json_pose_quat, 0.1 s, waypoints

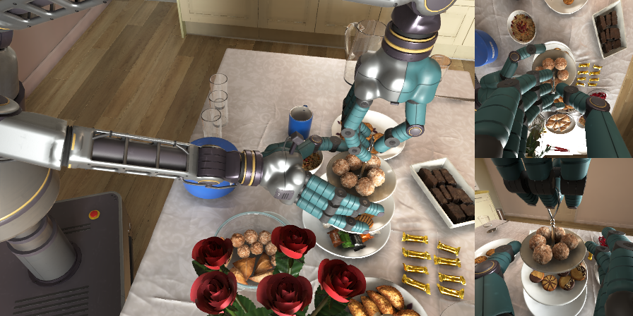R 344 969 964, 15 97 -21, 99 -15 0, 158, tips 0 -96 232, 37 125 232, 0 90 234, -37 124 232. L 348 993 1083, 0 0 -100, 44 90 0, 9, tips 0 20 232, 37 -15 234, 0 -17 235, -37 -13 233. Camera 870 582 1705, -65 13 -75, 22 98 -2
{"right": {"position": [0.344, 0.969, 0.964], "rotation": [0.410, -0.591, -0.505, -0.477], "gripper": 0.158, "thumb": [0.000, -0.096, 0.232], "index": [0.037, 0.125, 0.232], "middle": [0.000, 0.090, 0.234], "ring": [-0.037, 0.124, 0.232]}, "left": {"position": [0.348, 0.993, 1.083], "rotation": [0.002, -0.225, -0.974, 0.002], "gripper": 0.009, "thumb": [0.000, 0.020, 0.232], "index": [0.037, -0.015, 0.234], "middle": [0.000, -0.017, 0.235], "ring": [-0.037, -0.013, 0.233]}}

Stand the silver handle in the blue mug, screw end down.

{"right": {"position": [0.345, 0.969, 0.963], "rotation": [0.409, -0.589, -0.507, -0.477], "gripper": 0.143, "thumb": [0.000, -0.087, 0.233], "middle": [0.000, 0.076, 0.236]}, "left": {"position": [0.348, 0.994, 1.083], "rotation": [0.002, -0.344, -0.939, 0.002], "gripper": 0.037, "thumb": [0.000, 0.036, 0.232], "index": [0.037, -0.033, 0.235], "middle": [0.000, -0.032, 0.235], "ring": [-0.037, -0.032, 0.234]}}
